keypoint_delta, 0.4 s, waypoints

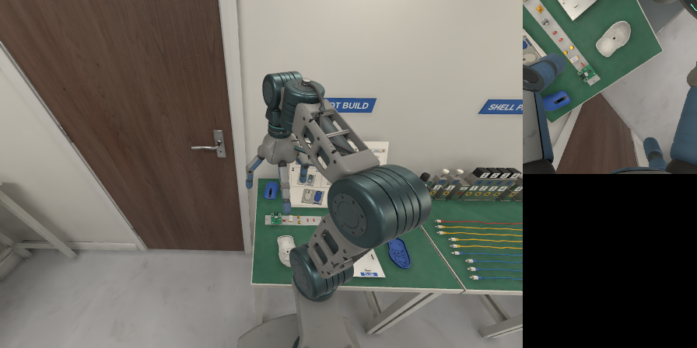R 46 397 440, 0 100 0, -99 0 -15, 143, tips 0 -81 158, 124 0 138, 0 81 158, -124 0 138. Base. Camera 708, 0 64 76, 100 0 0

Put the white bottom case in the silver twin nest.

R510536491467499491534499507t500519500i500500500m500483500r500500500 B500500500
